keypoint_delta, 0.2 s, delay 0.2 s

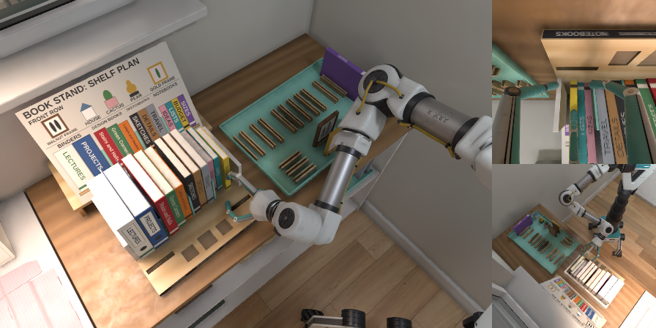R -30 935 482, -50 62 60, -86 -39 -31, 72, tips 0 -43 199, 37 21 200, -36 21 199. Base. Camera 1007, 0 85 52, 100 0 0

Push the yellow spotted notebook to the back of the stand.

R489501513504501501496498498i499500499m498501501 B500500500
